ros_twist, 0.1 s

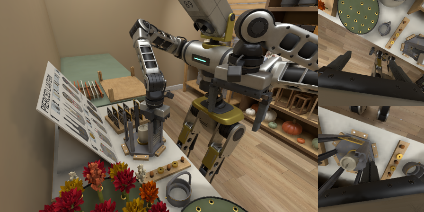R 388 81 116, 0 0 -100, -46 89 0, 2. L 306 352 312, 0 1 -100, 22 -98 -1, 110. Base. Camera 654 588 546, -43 -76 -48, -87 49 0

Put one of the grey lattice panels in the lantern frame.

right_twist: {linear: {x: 0.000, y: 0.000, z: -0.036}, angular: {x: 0.00, y: 0.00, z: 0.00}}
right_gripper: {position: 0.000}
left_twist: {linear: {x: 0.000, y: 0.000, z: 0.000}, angular: {x: 0.00, y: 0.00, z: 0.00}}
left_gripper: {position: 0.110}
cmd_vel: {linear: {x: 0.000, y: 0.000}, angular: {z: 0.00}}
